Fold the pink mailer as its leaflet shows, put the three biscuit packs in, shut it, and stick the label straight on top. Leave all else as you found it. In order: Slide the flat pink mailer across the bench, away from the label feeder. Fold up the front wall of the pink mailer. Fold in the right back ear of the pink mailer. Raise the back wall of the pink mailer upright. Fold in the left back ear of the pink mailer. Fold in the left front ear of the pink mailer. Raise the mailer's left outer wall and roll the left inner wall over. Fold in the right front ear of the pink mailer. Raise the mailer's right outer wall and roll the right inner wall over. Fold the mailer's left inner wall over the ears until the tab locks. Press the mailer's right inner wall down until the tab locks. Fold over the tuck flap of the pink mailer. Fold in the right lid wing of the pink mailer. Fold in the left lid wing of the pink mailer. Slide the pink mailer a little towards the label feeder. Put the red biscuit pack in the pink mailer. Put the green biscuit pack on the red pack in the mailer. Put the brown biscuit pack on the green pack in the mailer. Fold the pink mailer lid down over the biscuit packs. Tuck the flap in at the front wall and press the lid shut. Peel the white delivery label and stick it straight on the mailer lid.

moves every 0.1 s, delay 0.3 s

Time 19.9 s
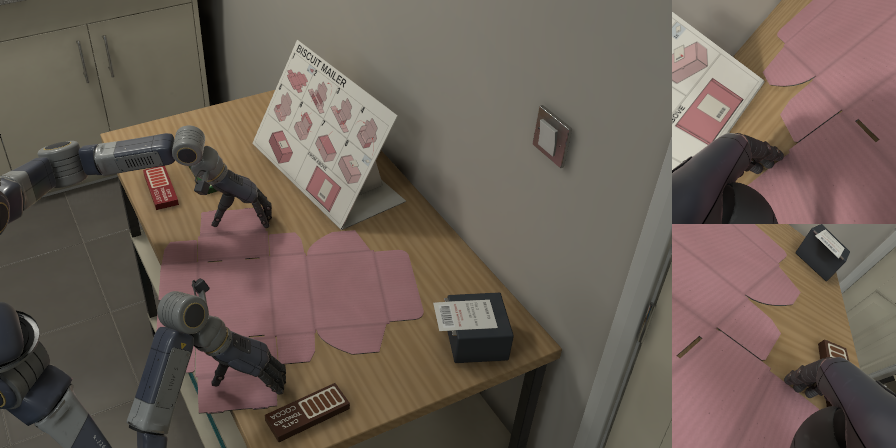C540 R459811502491600499599509513096t515488623i521606624m504606626r487607622l472604602e420806441 L445811618492600499401492487096t515512623i521394624m504394625r487393622l472396602e348774624

R500500496500493500500e499498493 L472500491499493501500e479504502
R501500497500493501500 L473500490499493501500e481503501
R502500497500494501500 L475500490500493501500e483504500
R501501498500493500500 L475501490500493501500m500501500e484504500
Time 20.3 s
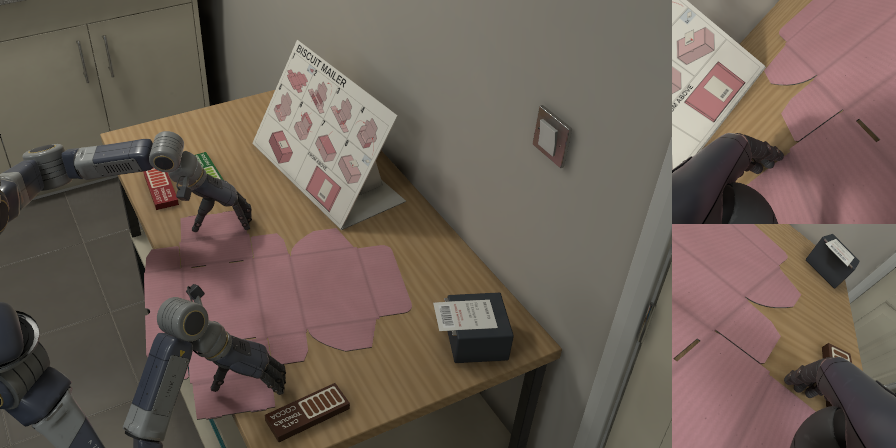C540 R459811500492600498597508522096t515488623i521606624m504606625r487607622l472604602e418807438 L433811614492600499403491478096t515512623i521394624m504394625r487393622l472396602e339776625

R502501498500493500500m500501500 L475501490500494501500
R502500498500494501500 L477500489500494501500
R503500498500494501500m501502500 L479500489499494501500
R503501498500494500500m501503500 L481501489499494501500
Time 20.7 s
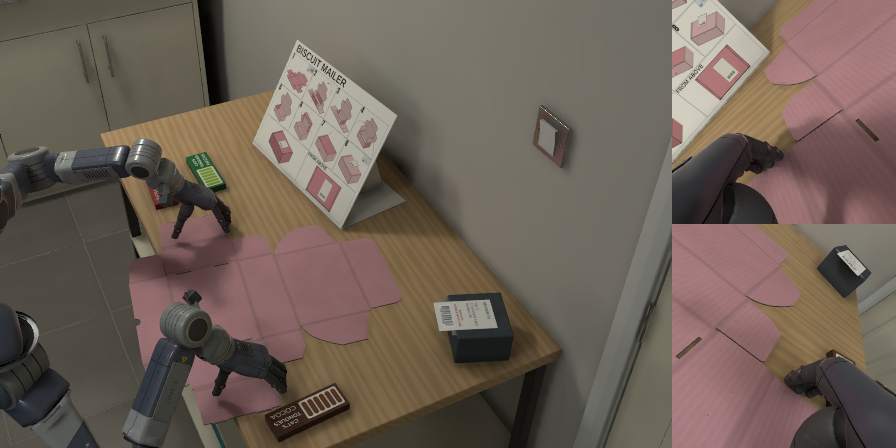C540 R460811499492600497594508532096t515488623i521606624m503604625r487607622l472604602e417807435 L422811610492600498406492467096t515512623i521394624m504393625r487393622l472396602e330778625

R502501499500495500500 L483501490500495501500m499502501
R501501499500496500500 L486500492500497501500
R501501499500497501500m501503500 L490500495499498501500
L495501497m500503501
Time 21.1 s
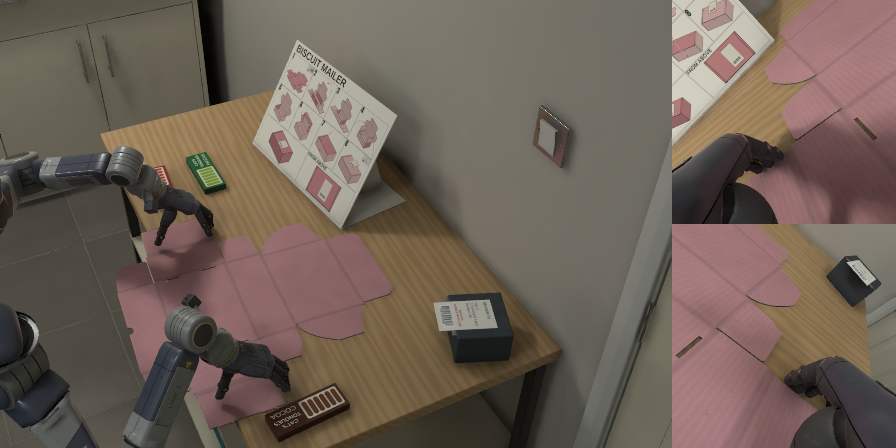C540 R461811498492600496591509541096t515488623i521606624m504604625r487607622l472604602e417806434 L414811605492600497409492459096t515512623i521394624m504393625r487393622l472396602e324781624

R500500500m500503500 L499500499500499501500e503496501
R503495502m500503500 L503496501e506492503
R506491504500500500500 L507491503m500503500
R505492503m500499500 L505492502m500500499
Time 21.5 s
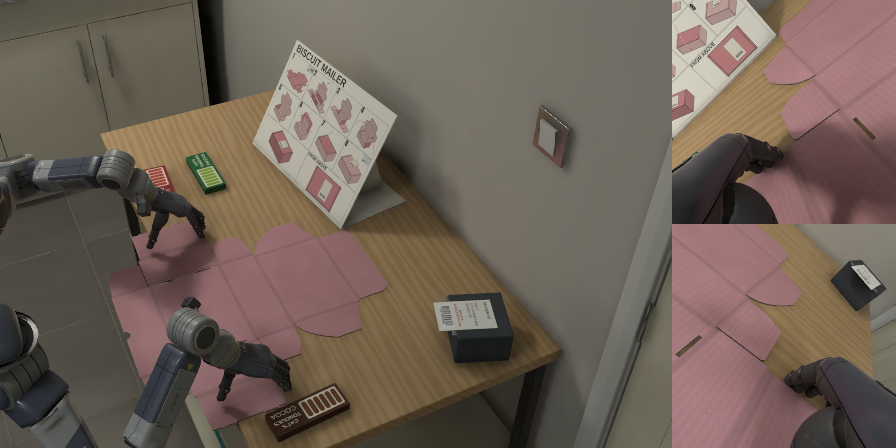C540 R462811498492600496589509544096t515488623i521606624m504606625r487607622l472604602e417806433 L410811603492600496411491456096t515512623i521394624m503393625r487393622l472396602e322782623

Lm500498499
R499499499
hold
hold
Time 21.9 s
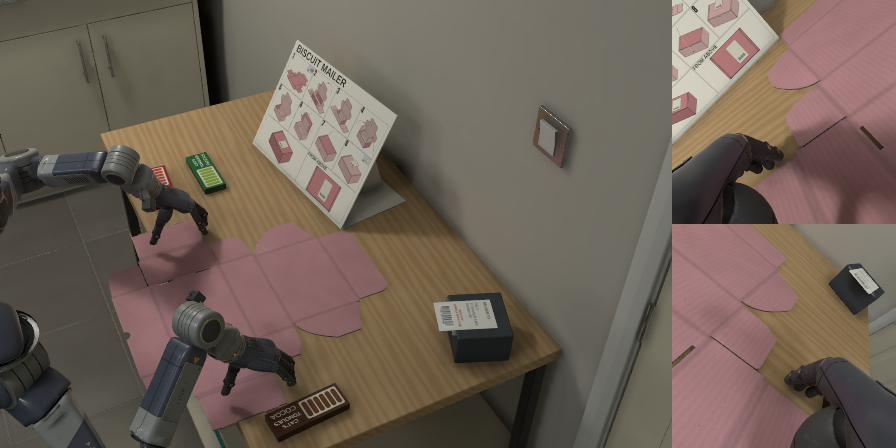C540 R464809500491600496589509544096t515488623i521606624m504607625r487607622l472604602e419804434 L412809604491600496411491456096t515512623i521394624m504395625r487393622l472396602e324779625

hold
L500500500
L500500501
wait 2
L500499499
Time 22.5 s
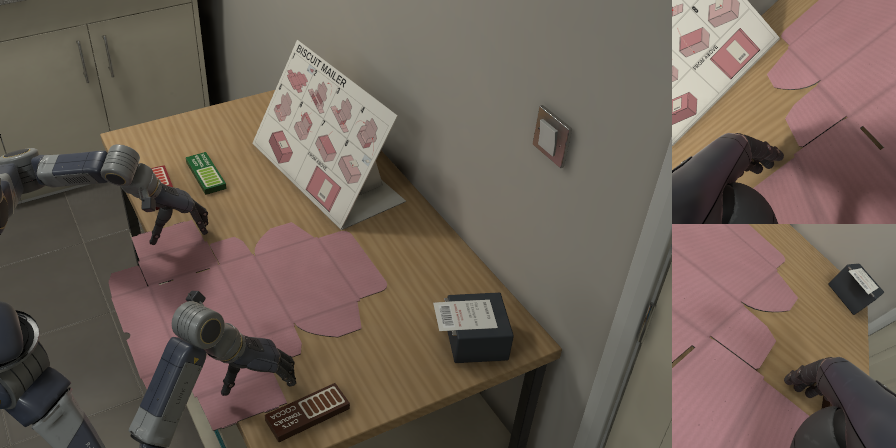C540 R464809499492600496589509544096t515488623i521606624m504607625r487607622l472604602e419804434 L412808604491600496411491456096t515512623i521394624m504394625r487393622l472396602e324779625

hold
B496500500
B484501502
B468501504
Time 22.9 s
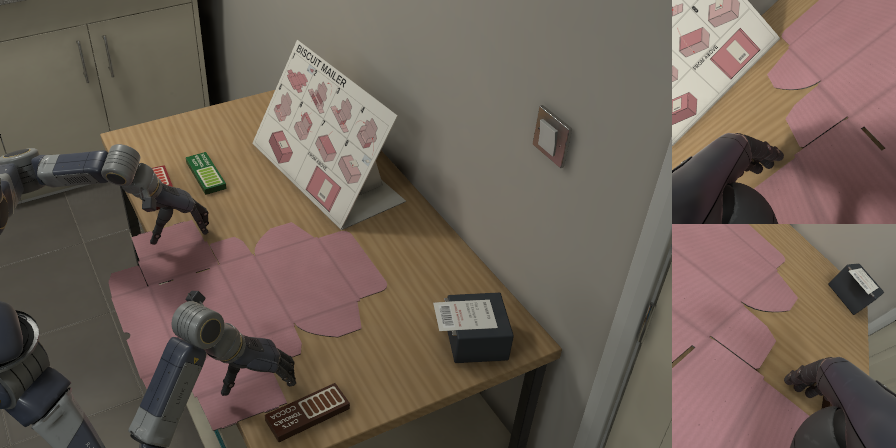C540 R464809499492600496589509544096t515488623i521606624m504607625r487607622l472604602e419804434 L413809605491600496411491456096t515512623i521394624m504394625r487393622l472396602e324779625

B456502505
B450502505
B451502504
B459502504
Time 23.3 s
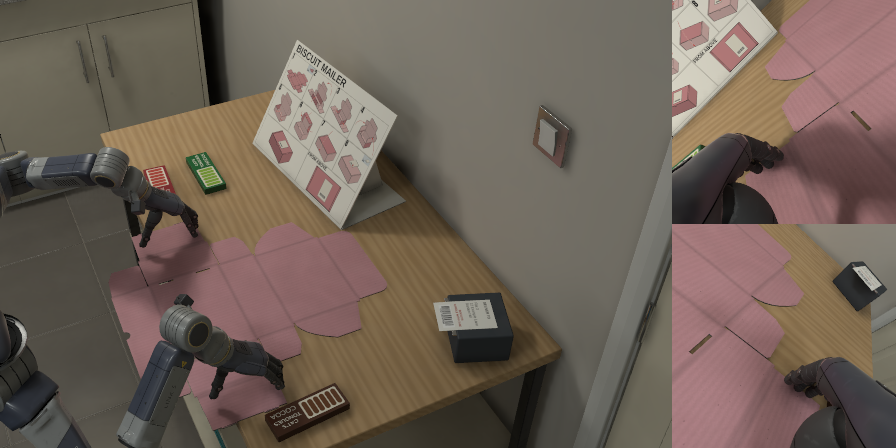C540 R456809497491600496589510544096t515488623i521606624m504607625r487607622l472604602e413804432 L404809602491600496411490455096t515512623i521394624m504394625r487393622l472396602e317779622

B472501503
B488500501
hold
hold
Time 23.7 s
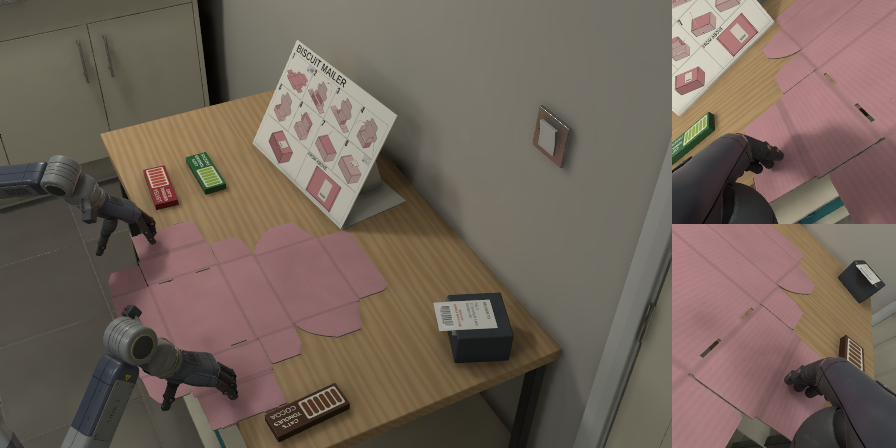C540 R436808490492600496589509546096t515488623i521606624m504607625r487607622l472604602e395804425 L383808594492600496412491454096t515512623i521394624m504394625r487393622l472396602e296779614

hold
hold
hold
hold
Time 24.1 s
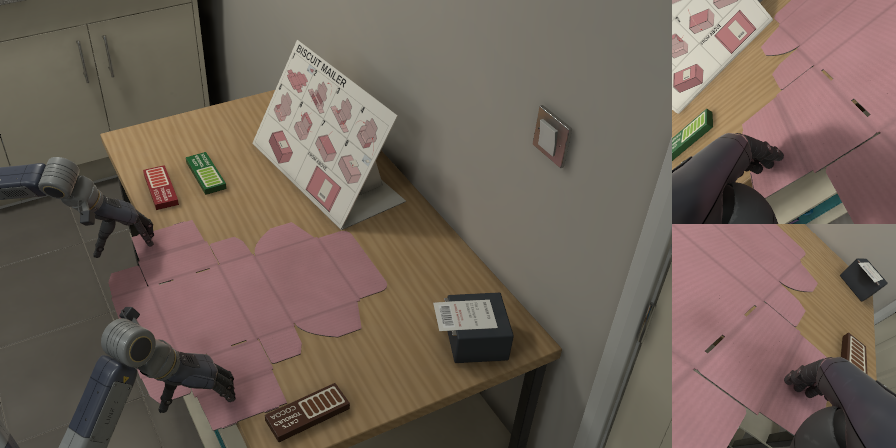C540 R436809490491600496588510546096t515488623i521606624m504607625r487607622l472604602e393804424 L383809594491600496412490454096t515512623i521394624m504394625r487393622l472396602e294779612

hold
hold
hold
R498489509500496500500t500504501i500496501m500495500r500496500l500497502 L498489490501503496500t500496501i500504501m500505500r500504500l500503502
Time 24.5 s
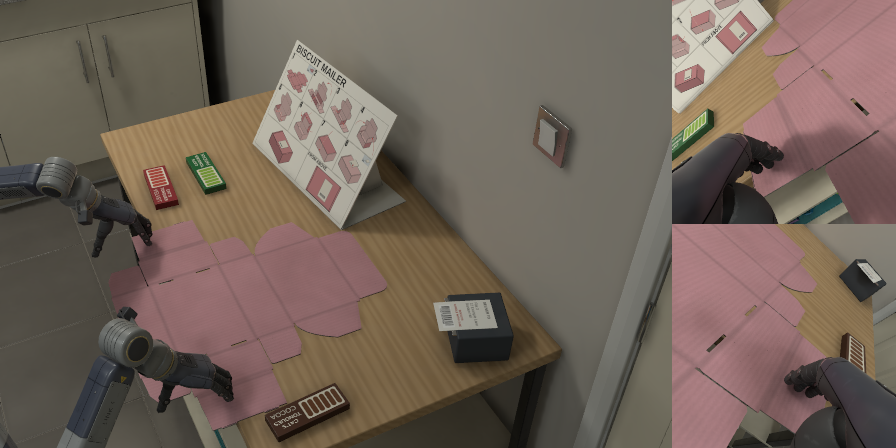C540 R435809490492600496589509546096t515488623i521606624m504607625r487607622l472604602e392804424 L382808594492600496412491454096t515512623i521394624m504394625r487393622l472396602e293779612

R497481519500490500500t500511501i500488501m500488500r500488500l500491505 L499481479501508491500t500489501i500512501m500512500r500512500l500509505
R499486527500480500500t500513501i500487501m500488500r500488500 L504486466502514484500t500487501i500514501m500512500r500512500
R503495532500471500500t500513500i500488500m500488500r500489500l501491504 L510494454503519478500t500487500i500512500m500512500r500512500l501509504e485526486
R505498534501468500500t500512500i500489500m500488500r500488500l501490503 L512497448504522475500t500488500i500511500m500512500r500512500l501510503e481531481
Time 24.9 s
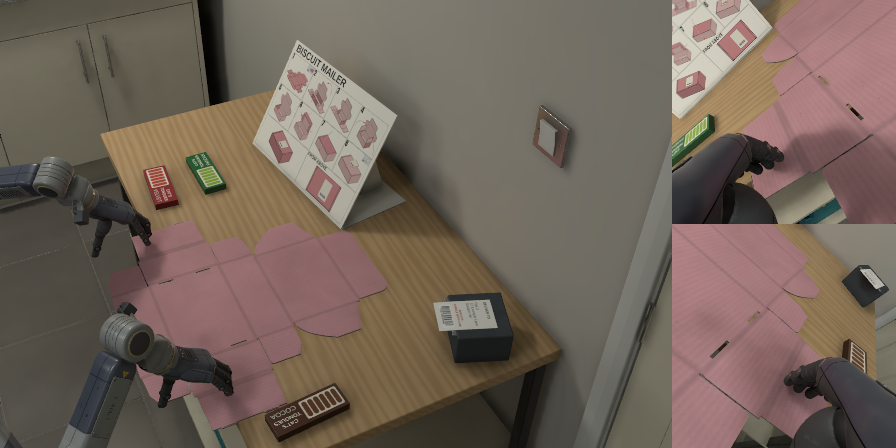C540 R435807492492600496587509548096t515489623i521604625m504605625r487605622l472604603e394803425 L382807593494600497411493455096t515511623i521396625m504395625r487394622l472396603e293779612

R505498534501468500500t500512500i500489500m500488500r500488500l500489502 L512498447504523475500t500488500i500511500m500512500r500512500l500511502e479534476
R504498535501467499500t500506500i500496500m500495500r500495500l500494501 L512498447503523475500t500494500i500502500m500501500r500506500l500506501e479533473
R504499535501467499500t500504500i500496500m500495500r500495500l500496500 L509501449502522475500t501482498i500508499m500504499r500505500l500504500e477526473
R505499534501468500500t500503500m500499500r500497500 L497510453501521477500t500499500i500502500m500501500e465515476
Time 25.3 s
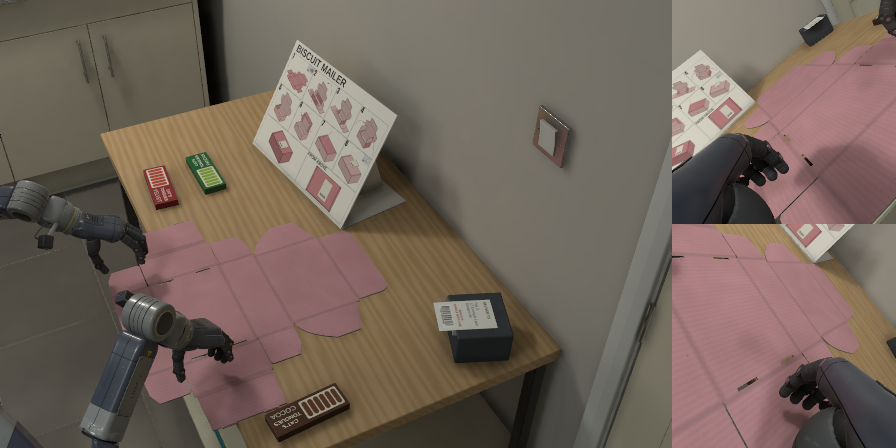C540 R437803507494600492558510581063t515508624i521585626m504586625r488587622l473588609e402796430 L388803572528596499405527485063t515492624i521415626m504414625r488414622l473412609e287789607

R505499533501469500500t500501500m500498500l500499500 L486520457499519481500t501487498i500510499m500507499r500502500e459501481
R504501533501469499500t500507499i500496499m500497499l500499500 L491531470498513486500t499506501i500499501m500502501e473498488
R503504532501470499500t501518498i500490499m500494499 L503538484498508492500i500498500e495502496
R503513523501479500500t500499500i500501500m500499500 L515528497e514502506
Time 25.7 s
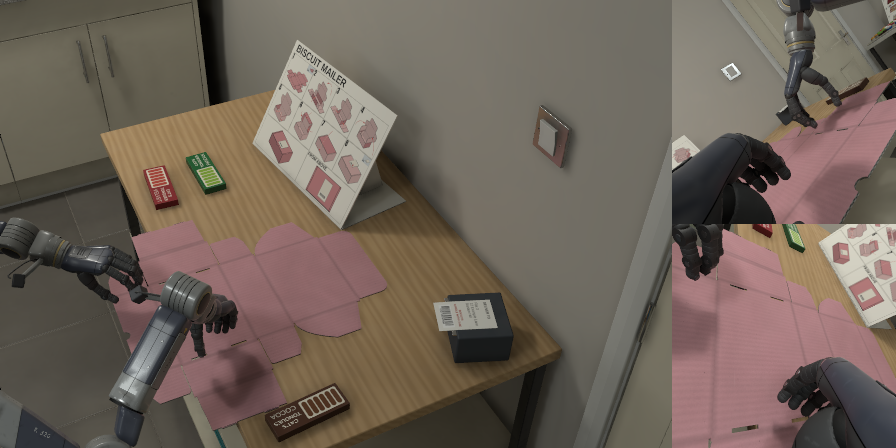C540 R439803523498600491512509599051t515514624i521580626m504581625r488580622l473582609e410789440 L391805550557581488421559516046t515481624i521422625m504419625r488420622l473418609e276800595

R502521510500490500500 L520508506499502500500e523498513
R500520501500497499500 L514490505
R499513499 L504478502
R499509499 L500474500
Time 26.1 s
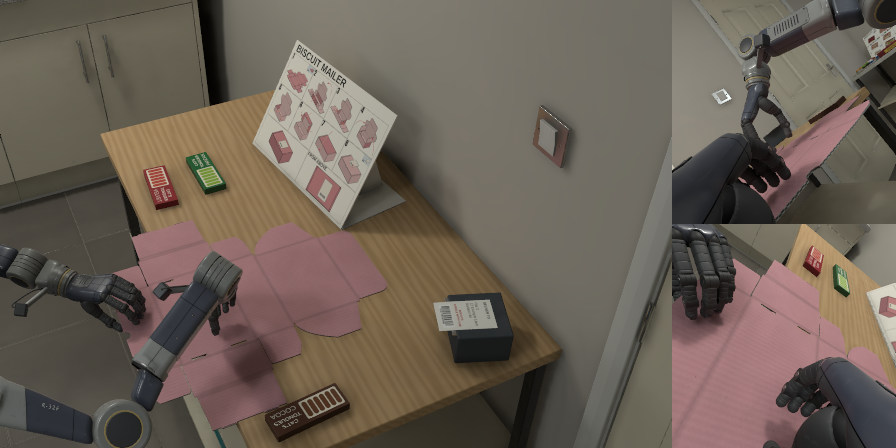C540 R441807535501600491475509596041t515521624i521576625m504578625r488580622l473582609e413781453 L394816544564574480429567523049t515485625i521421625m504420626r488420622l473418609e271801592

R499511498500500500500m500501500 L501475501
R499512498 L506476503t500497499
L510475504t499496499
Ri501503501 L513477506t498494499
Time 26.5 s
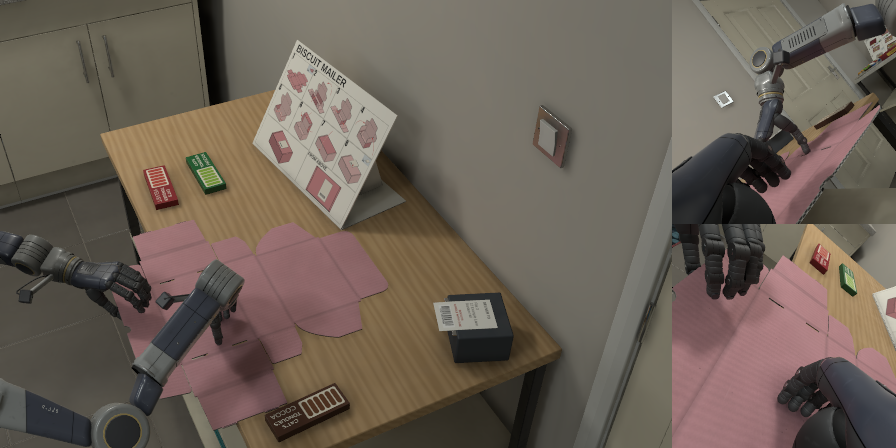C540 R441811535503600493474508596048t515515624i521578625m504578625r488580622l473582609e412784453 L396807545564574479429567523053t516489625i521421625m504420626r488420622l473418609e277798597

Rm499503501 L516479507
Ri501504502 L519482509t498493500
Ri501505502m499504501 L521486510t497492500
L523491511
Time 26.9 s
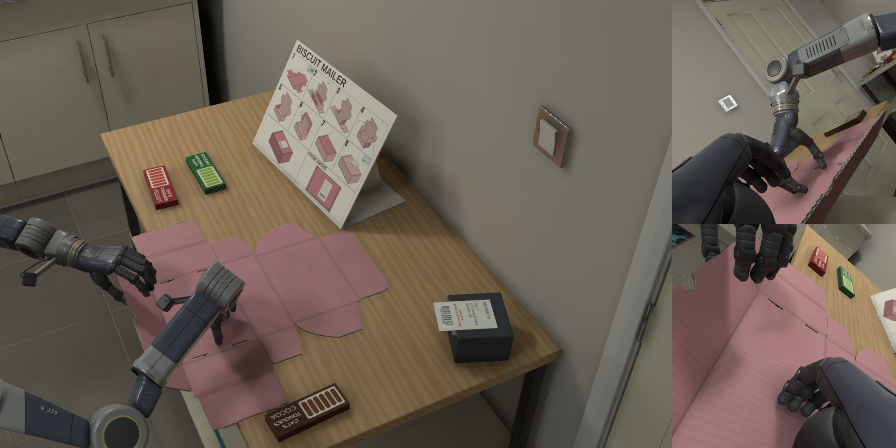C540 R441812535502600495474506596047t515515624i521577624m504578625r488580622l473582609e412785453 L401798547564574479429567523054t517489624i521421625m504420626r488420622l473418609e284794602

Ri501506501m500503501 L524496511t497491499
Ri501507501 L524500511t497491499
L523504511t497492499
Ri501508501 L519507509t496492499
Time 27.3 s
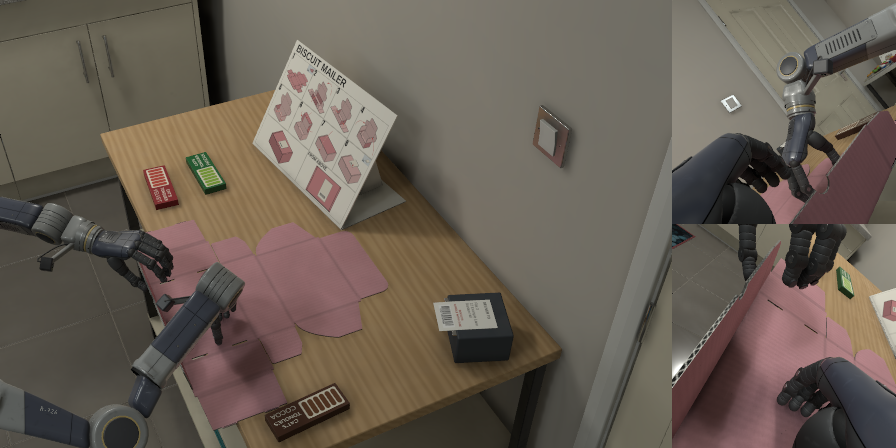C540 R441811535502600495474506596048t515515624i521577625m504580625r488580622l473582609e412785453 L410792552563574479429567523052t516488625i521421625m504420626r488420622l473418609e293788608

L515509508
L511508505
Ri502509501 L507507504t496497500
L504505502t497499500
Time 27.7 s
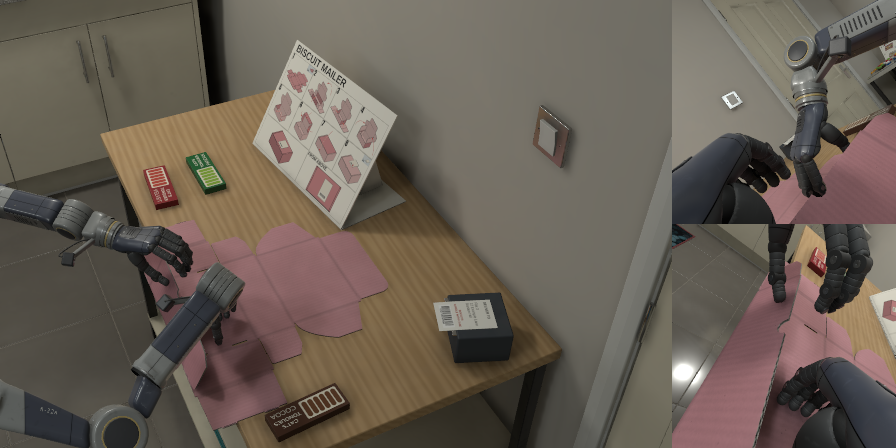C540 R441811535502600495474505596049t515515624i521577625m504580625r488580622l473582609e412785453 L419794556564574479429567523048t516483624i521421625m504420626r488420622l473418609e301783611

Rm500501501 L501503501t497500500
Ri501510501 L493498497t497501500
L485493494t497502500
L478493490t498504500
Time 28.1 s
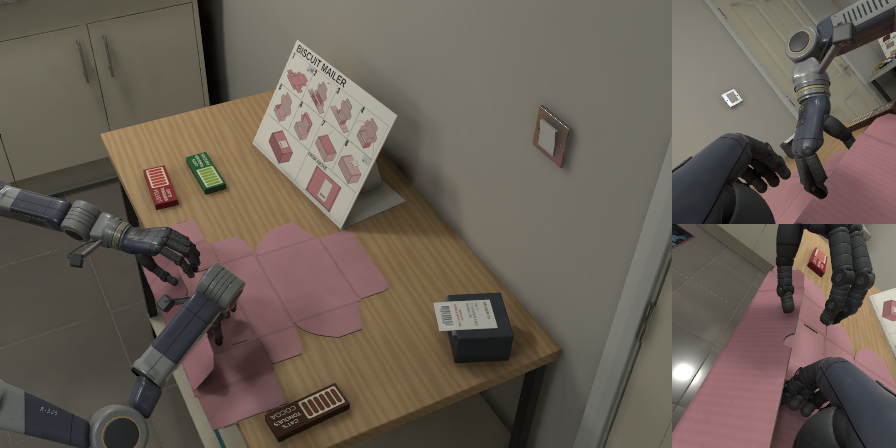C540 R441811535502600495474505596049t515515624i521577625m504580625r488580622l473582609e412785453 L422795557564574479429567523045t515481624i521421625m504420626r488420622l473418609e303782611

Ri501510500m500500501 L473495488t499505501
R499512498i501511500 L471500487t500504501
L473505487t501503500
L484505491
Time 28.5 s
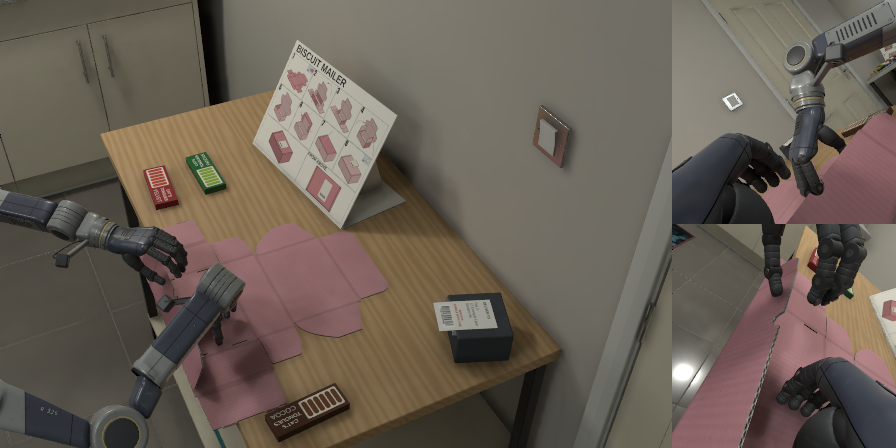C540 R441811535502600495474505596049t515515624i521578626m504581625r488580622l473582609e412785453 L416793554564574480429567523046t513482624i521421625m504420626r488420622l473418609e298785610

Ri501512501m500499501 L495502497t502500500
hold
hold
Ri501512500
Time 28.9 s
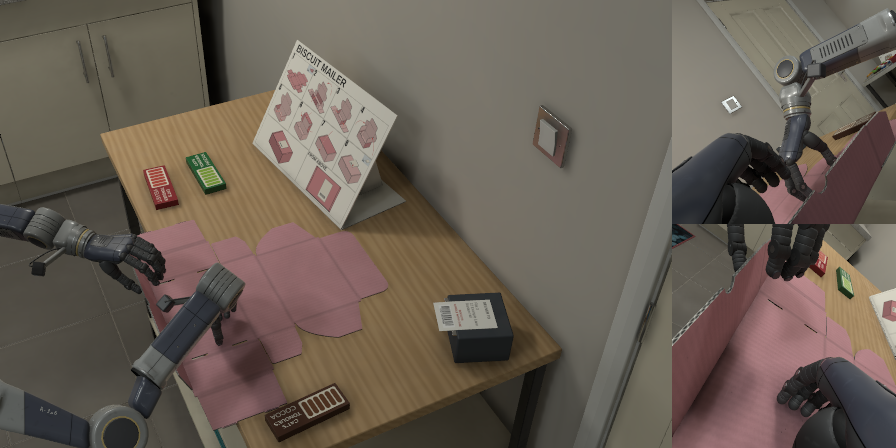C540 R441811535502600495474505596050t515515624i521578625m504581625r488580622l473582609e412785453 L405794549564574480429567523051t514487624i521421625m504420626r488420622l473418609e290791606

R499510498t500497500i501516499m500501500r500503500l500503500 L500500499500499501500t500503500i500496500m500497500r500497500l500497500
R499499498t500495500i501519499m500504500r500505500l500504500 L499495496501495505500t500511500i500488500m500488500r500488500l500492499e511509495
R501484497498501500500i500518499m500505501l500504500 L498488494502490510500t500514500i500486500m500486500r500486500l500490498e527511495
R513473493507505500500i500506499m500503500 L499484493503484515500i500490500e550499501
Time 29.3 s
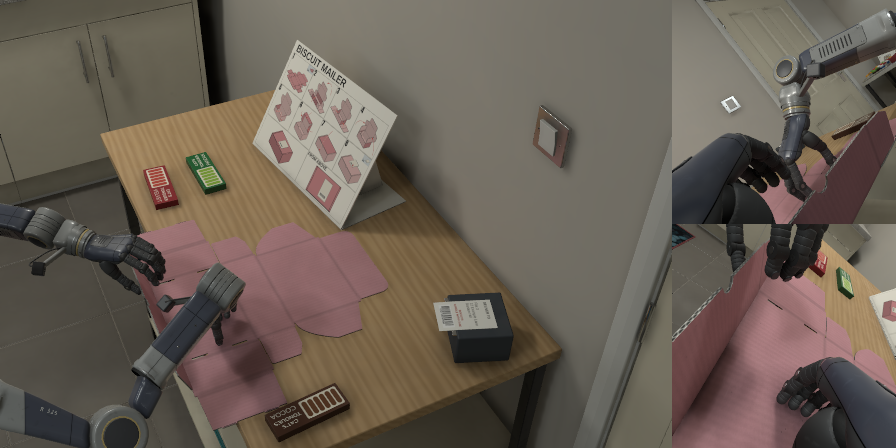C540 R441811535502600495473505596050t515514624i521578626m504581626r488580622l473582609e412785453 L405794549564574480429567523051t515486625i521421625m504420626r488420622l473418609e290791606

R527471486516508501500i499492500 L501482492503481518500e571481505
R539478481523511502500i499489501m500499499 L513486493501479520500e583469500
R545487479527513502500i499491501 L528494495499478521500l500499500e585464489
R548492479529513502500 L537499496497478522500e577463479
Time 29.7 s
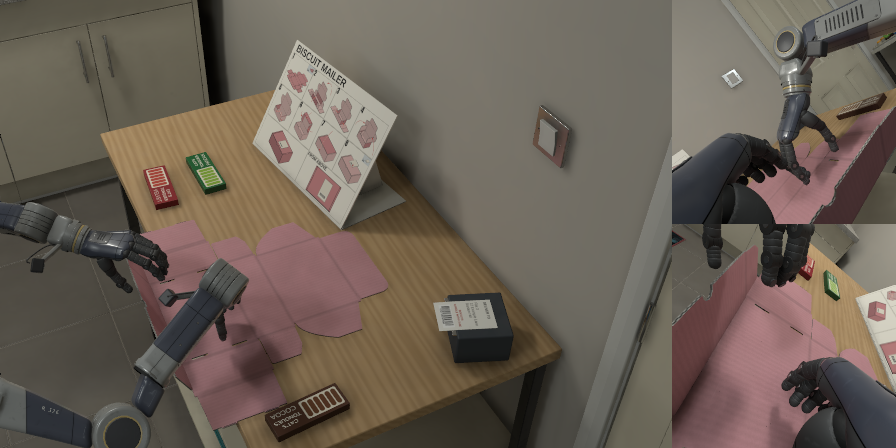C540 R445804534501600501478499598065t515510624i522595625m504585626r488585622l472587609e413783452 L405789548552585492415552510079t515500625i521406625m504406626r488406622l472407608e302793605

R548493479530514501500 L539500497496479522500l500498499
R543499480530514500500 L536507498497480521500
R537508481529514500500 L533517498497482519500
R526516486523513499500 L522532499498488512500
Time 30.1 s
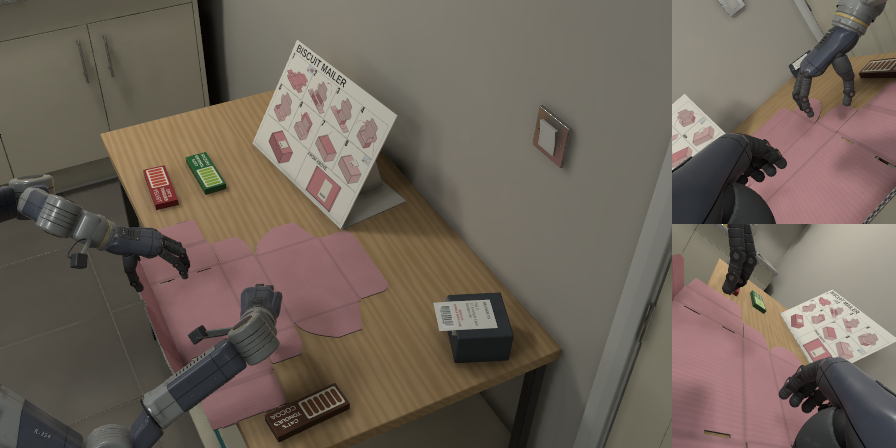C540 R463798527501593536494464593060t515510624i521585626m504584625r488585622l472587609e409789444 L415787547526596501405526483080t515501625i521406625m504406626r488406622l472406607e337779601

R514520491516510498500 L508546501499495504500e499517493
R505514496509506498500 L499545502500499500500
R500505499 L497533502
L498520500502500497500
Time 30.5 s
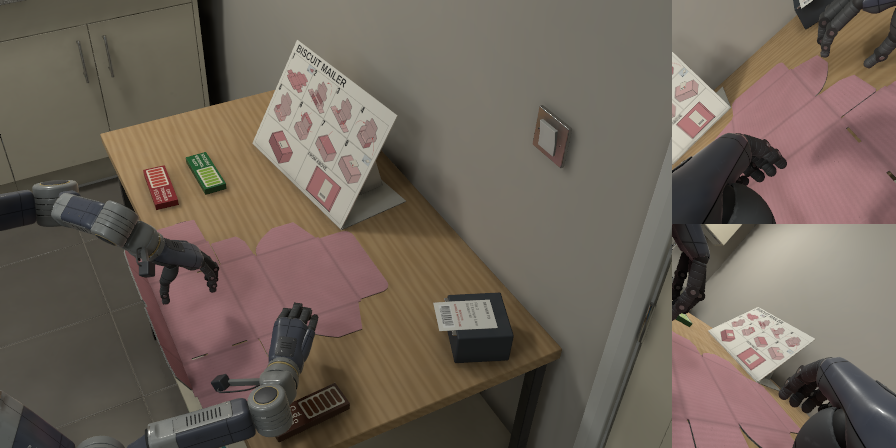C540 R481801520513568572513427567060t515510624i521584626m504584625r488585622l472587609e403799444 L428798545498600499409498458080t515501625i521406625m504406626r488406622l473408608e354773589

L498511499503500493500
L497504498504500491500
L496500499504500490500
L495500499505500490500
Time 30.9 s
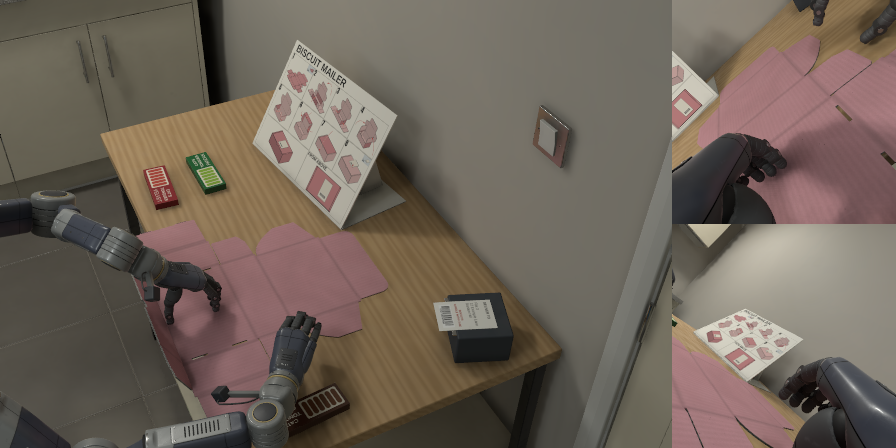C540 R482804519517564575514423563060t515510624i521584626m504584625r488585622l472587609e400802445 L428811546501600501410501457080t515501625i521406625m504406626r488406622l473408608e350780589

L495500499505500490500e493504505
L496500499504500491500e494503504
L497501499504500492500e495504502
hold
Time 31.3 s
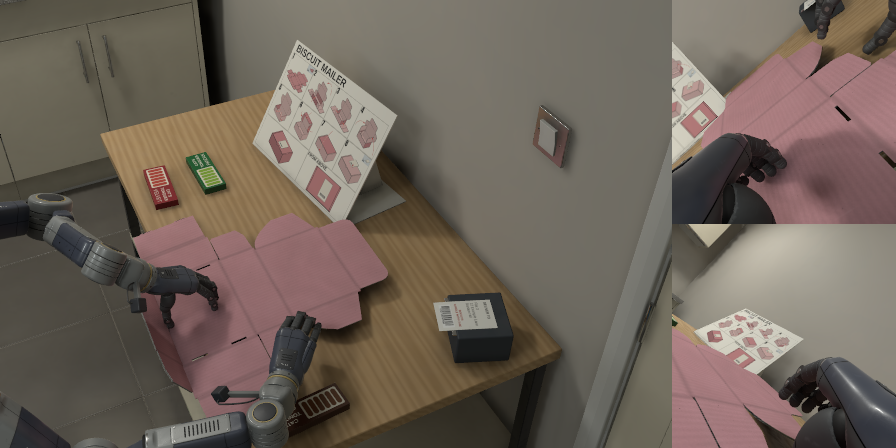C540 R482804519517564575514424563060t515510624i521584626m504584625r488585622l472587609e400802445 L427811545516598508411517458080t515500625i521406625m504406626r488406622l473408608e347784590

L499501500501500498500
L499500501
Lt501500500
hold
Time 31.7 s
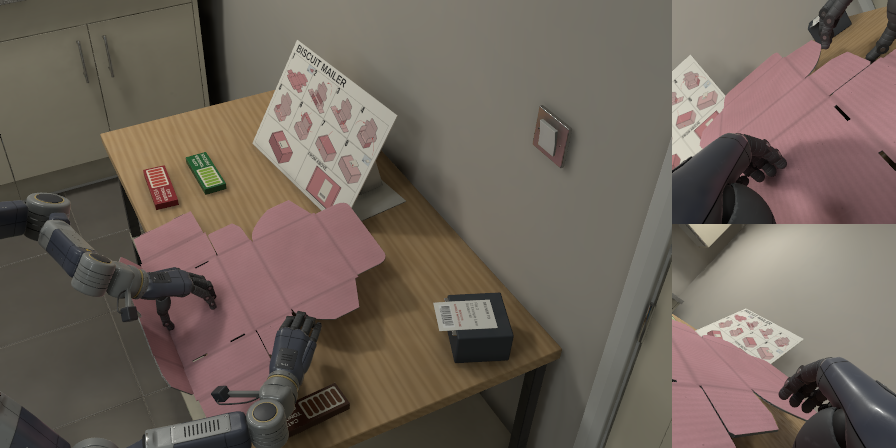C540 R482804519517564575514424563060t515510624i521584626m504584625r488585622l472587609e400802445 L427811545524596512413527459080t515501625i521406625m504406626r488406622l473408608e345785591

hold
R499499501 L499500500t501500499
hold
hold
hold
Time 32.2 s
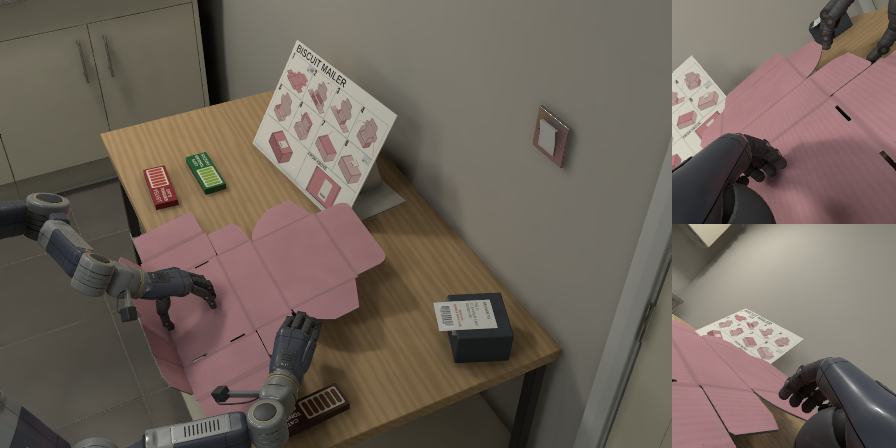C540 R482804520517564575514424563060t515510624i521584626m504584625r488585622l472587609e400802445 L427811545525596512413528459080t515501625i521406625m504406626r488406622l473408608e345785591

R495499508
R491499516 Lt500499501
R490499519
R491499517 L499500501500500500500
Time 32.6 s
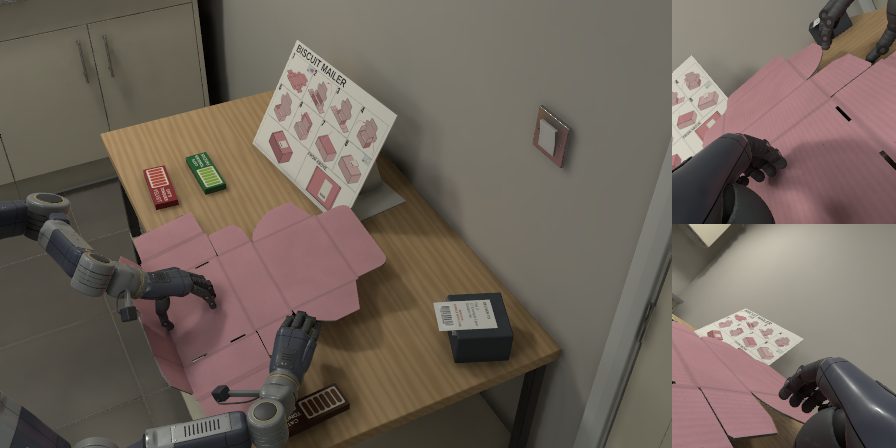C540 R482804520517564575514424563060t515510624i521584626m504584625r488585622l472587609e400802445 L427811545525596512413527459080t515501624i521406625m504406626r488406622l473408608e345785591

R494499511 L500501501499500503500
R496498506 L502501501497500507500
R497497502 L502500501496500509500
R498495502 L502501501495500509500
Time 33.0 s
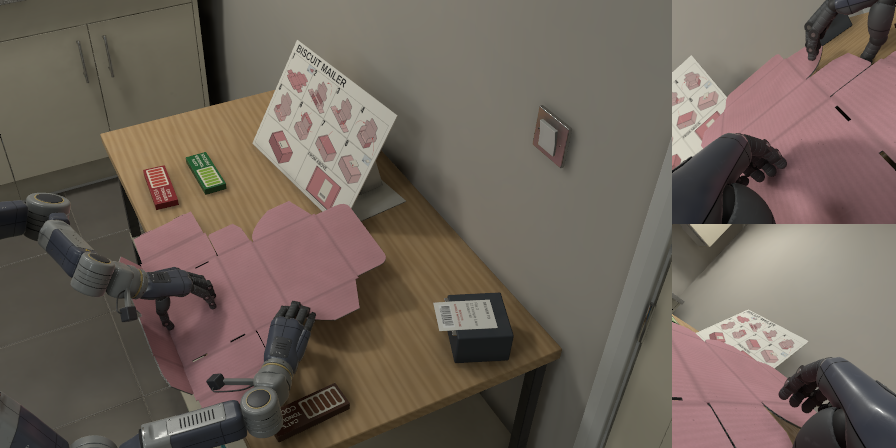C540 R479804527517565574514424563060t515509624i521584626m504584625r488585622l472587609e398804448 L426811545524596512413527459080t515500624i521406625m504406626r488406622l473408608e345785591

R498493502 L502501502495500510500
R497491503 L502502502495500510500m501500500
R496492505500498500500e505496498 L501504501497500507500t501499500
R495493507499496500500t501501501 L500507500498500504500
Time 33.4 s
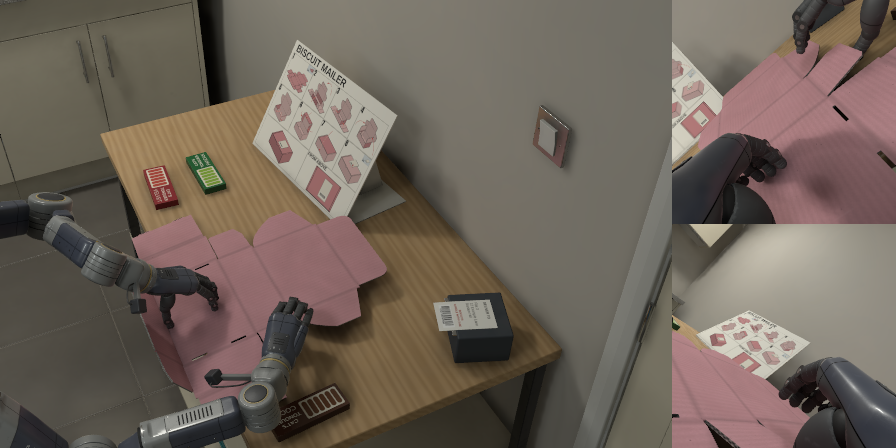C540 R478803528517565575514424563060t514509624i521584626m504584625r488585622l472587609e398804448 L427812545512599506410514458080t514501624i521406625m503406625r488406622l473408608e347783590

R495492508497496500500 L499508500e500500500
R494490511496496501500t502502500 L499510500
R494490514496496501500 L499510500500500501500
R494491515495495501500 Lm501499501
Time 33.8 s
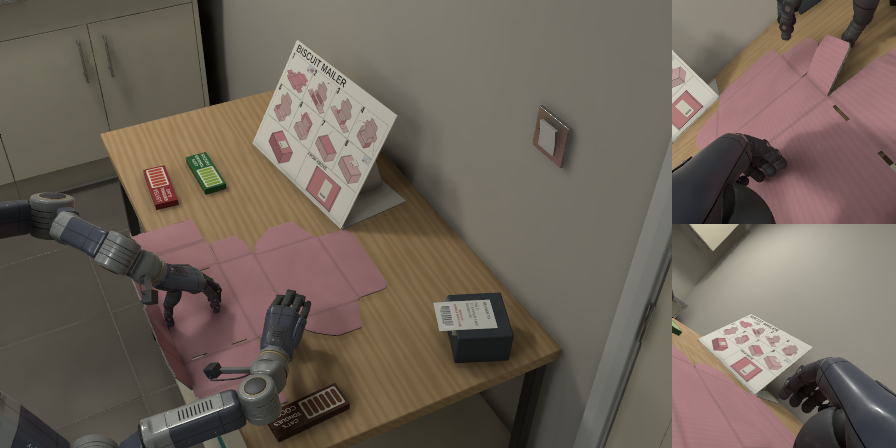C540 R477800530515565575512424564061t514508624i521584626m504584625r488585622l472587609e400803448 L428812546501600501410502457081t515502624i521406625m504406625r488406622l473408608e349782589

R493492517494495501500t502502500 Lt501497501m501498501
R492494519494496501500
R491497521495498500500t502503500 Lt502496501
R490500522495499500500
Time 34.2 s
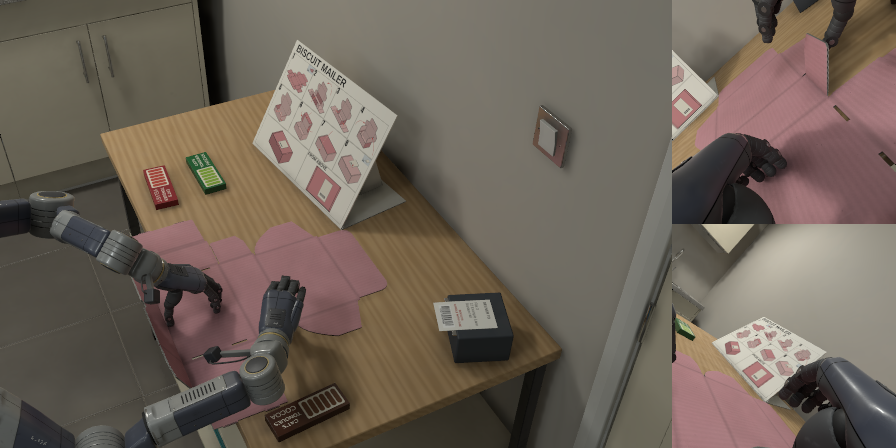C540 R474796536509570571509429569061t515508624i521584626m504584625r488585622l472587609e404798450 L428812546501600501410501457081t515502624i521406625m504407624r488406622l473408608e350781589

R491504520 Lt502496501m500497502
R491507519 Lt502495501
R492510516
R494512514 Lm500497502
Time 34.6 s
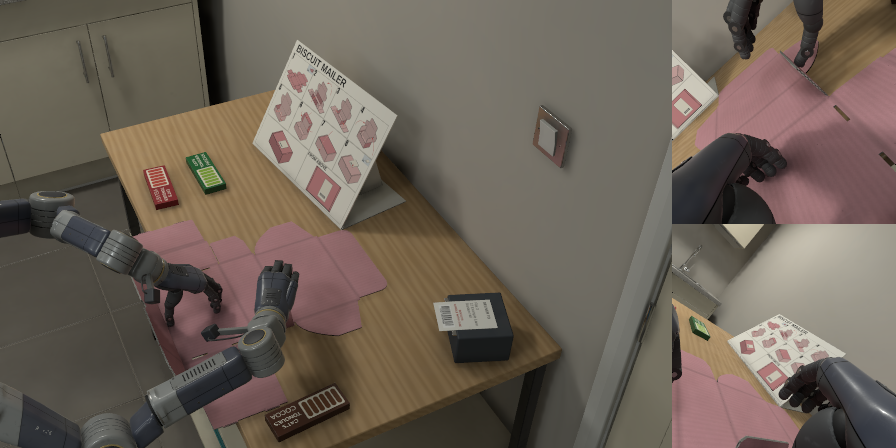C540 R470795544506576565506435576060t515509624i521584626m504584625r488585622l472587609e406795453 L428812546501600500410501457081t515502624i521406625m504407624r488406622l473408608e350781589

R496512510t500502500
R496510507t500501500 Lt502495501m501496502
R498508504 Lm501496501
R500505503
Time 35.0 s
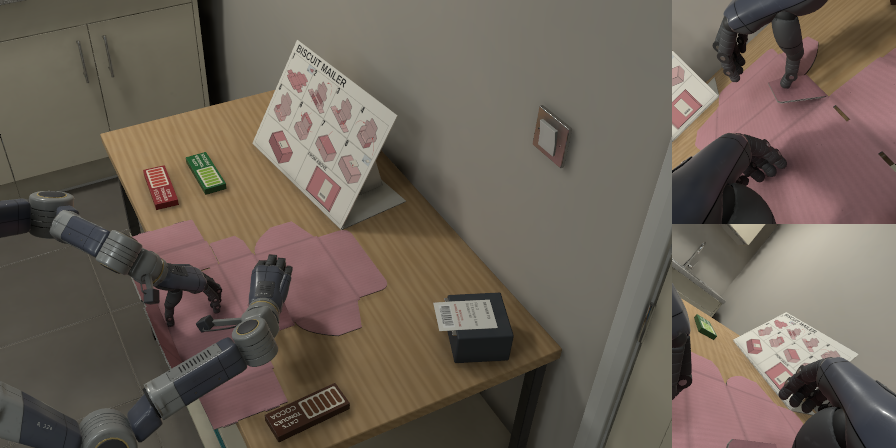C540 R467799551505576564506435576059t516510624i521584626m504584625r488585622l472587609e405796457 L428812546501600501410501457081t515502624i521406625m504406625r488406622l473408608e350781589

Rt500499500 Lt502494500
R500501500t499499500 Lm500496501
hold
Lm500496501
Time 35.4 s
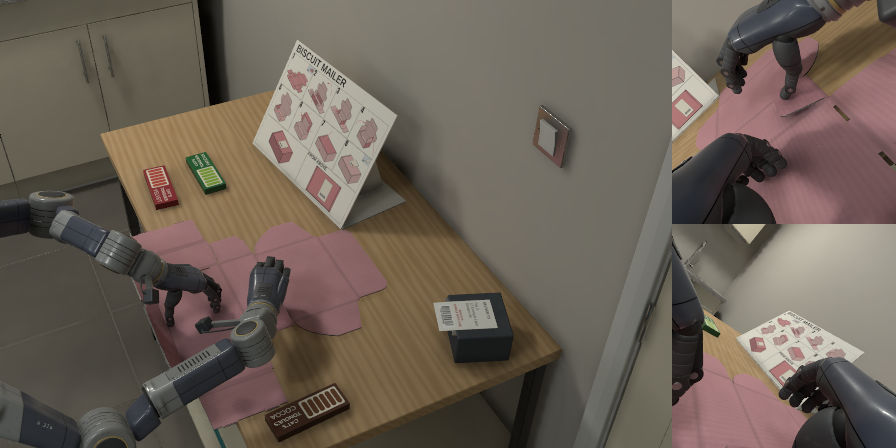C540 R466802554506576564506435576058t516511624i521584626m504584625r488585622l472587609e403797458 L428812546501600501410501457080t515501625i521406625m504406625r488406622l473407608e350781589

Rt499498500
hold
Lt502494501
Rt500498500 Lm500495501
R501501500 Lt502493501
Rt500498500
Rt500498500
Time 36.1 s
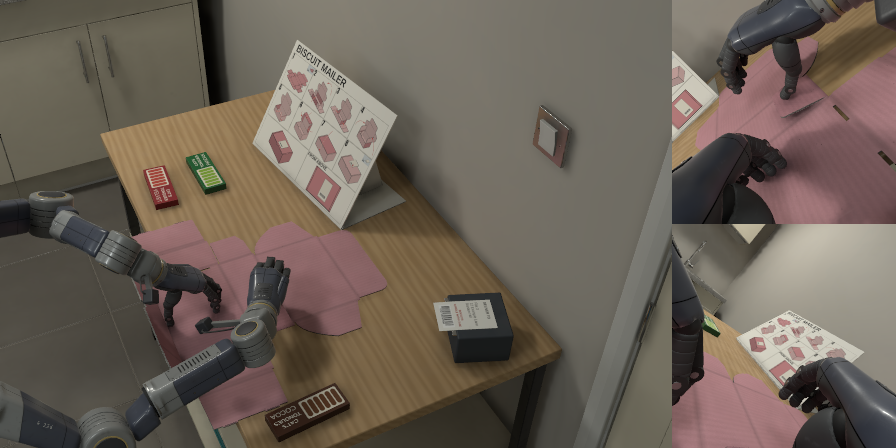C540 R465802554506576564506435576059t515510624i521584626m504584625r488585622l472587609e403797458 L428812546501600501410502457081t515501624i521406625m504406625r488406622l473407608e350781589

hold
Rt500498500
hold
R501498497497500499500t500508500i500492500m500492500r500492500l500492500 Lt502493502
R503492492493499498500t500512500i500489500m500488500r500488500l500489500
R504488487488496496500t500502500i500496500m500496500r500494500l500496499e515480492
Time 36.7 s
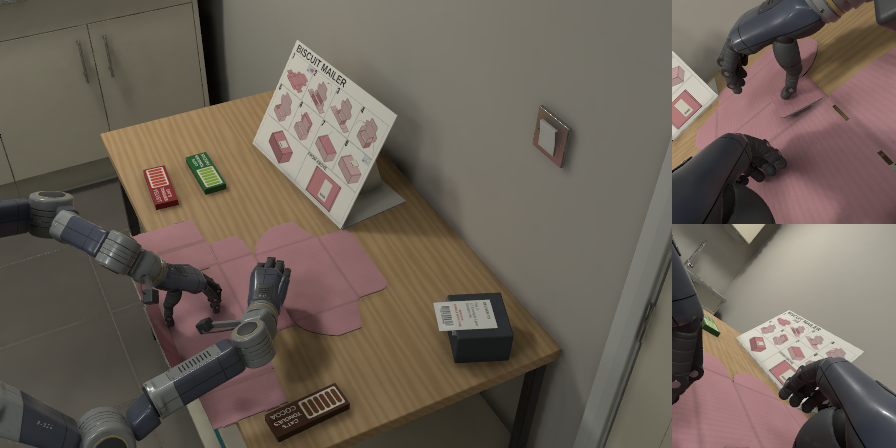C540 R466802554506576564506435576060t515509624i521584626m504584625r488585622l472587609e403797458 L428812546501600501410501457080t515501624i521406625m504406625r488406622l473407608e350781589

R504489483483492493500t500507499i500497499m500499500r500495500l500496500e520470493 Lt501497501m501498501
R504493482479489492500t501516497i500492498m500497499l500497500 Lt501495500i500503500m500501500
R503497483477487491500t502525494i500487497m500493498 Lt501489500i500506500m500503500
R502500485477486491500t502522494i500488498m500492498 Lt501482501i500509501m500504501
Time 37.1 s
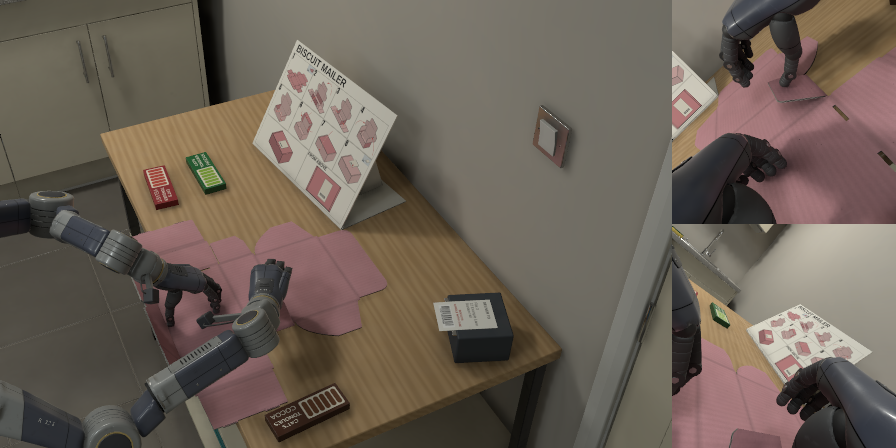C540 R467799549507584554499446584044t515517624i521576626m504576625r488576622l472578609e407793456 L428812546501600500410501457080t515501625i521406625m504406625r488406622l473407608e350781589

R501502487478486490500t501513496i500492499m500493499 Lt501484501i500506501m500503501
R500503489481488491500t498482505i500508503m500502502 Lt501488501i500503501m500502501
R500504492485491493500 Lt501493500i500501500m501501500
R500502496491495496500 Lt501495500i500499500
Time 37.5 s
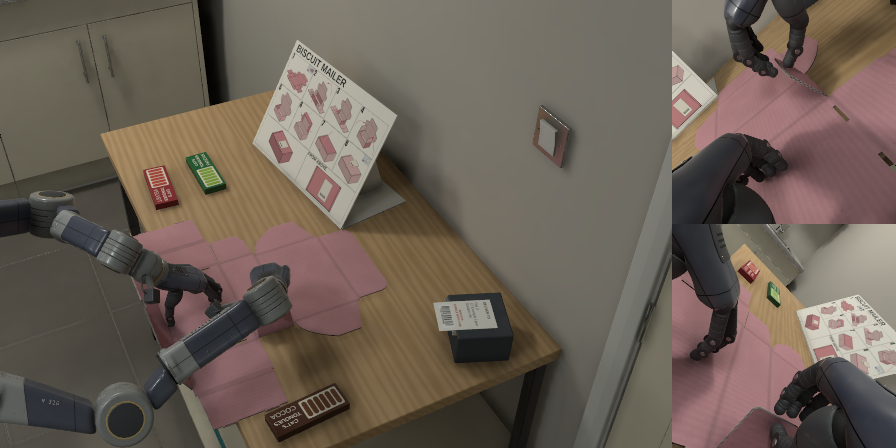C540 R469799541512596524476479595008t517542619i521563623m504569623r488573622l472575609e415777457 L428812546501600500410501457077t514501625i521410626m503407625r488406622l473407608e350781589

R500501499496498498500t500494501 Lt501497501
Lt501497501i500498500m500500501
hold
Lt501498500i500497500
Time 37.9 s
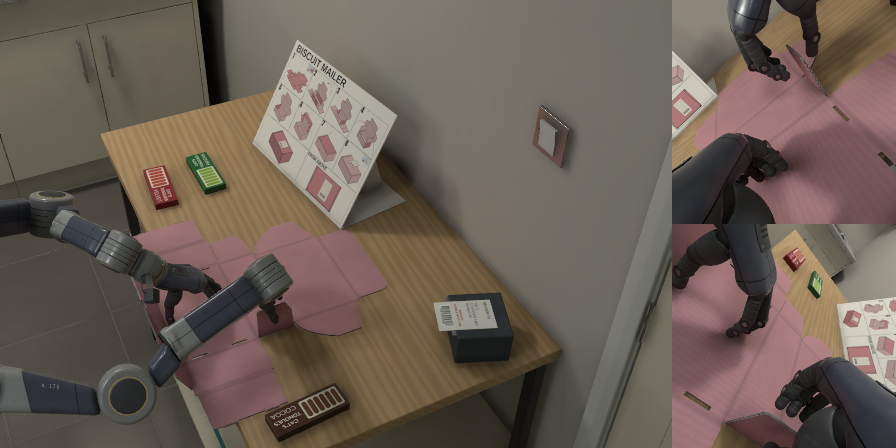C540 R469800537519598508464500593034t515523624i521572626m504571625r488573622l472574609e417769461 L428812546501600500410501457077t514500624i521410626m504407625r488406622l473407608e350781589

Lt501499500
hold
R499500500 L498511500500500501500
Lt501499500
R499500500
hold
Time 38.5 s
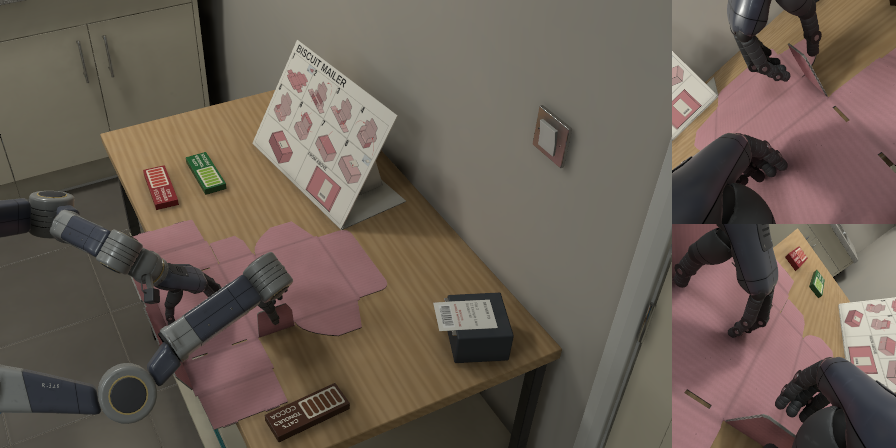C540 R469800537520598508464500593035t515522624i521572626m504572625r488573622l472575609e417769462 L428812546501600500410501457078t514500624i521408626m504407625r488406622l473406608e350781589

hold
Rt501508500i500493500
Rt501512500i501491499
Rt501512500i502489498
Rt501513499i501489497
Rt502513498i500490496
